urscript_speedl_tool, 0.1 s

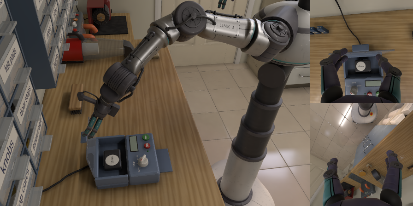R 276 373 1033, 0 100 0, -60 0 -80, 83, tips 0 -50 96, 8 49 97, -8 49 97. L -162 526 523, -51 86 -8, -1 8 100, 50, tips 0 32 96, 8 -29 96, -8 -29 96. Camera 697, 1 64 77, 100 -2 0

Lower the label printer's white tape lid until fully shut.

speedl(in_tool([0.000, 0.000, 0.000, 0.00, 0.00, 0.00]), a=5) # right
rq_move(0) # right
set_thumb([0.000, 0.000, 0.000]) # right
set_index([0.000, 0.000, 0.000]) # right
set_middle([0.000, 0.000, 0.000]) # right
speedl(in_tool([0.005, 0.002, 0.014, 0.00, 0.00, 0.00]), a=5) # left
rq_move(101) # left
set_thumb([0.000, -0.010, -0.008]) # left
set_index([0.000, 0.000, -0.010]) # left
set_middle([0.000, 0.000, -0.010]) # left
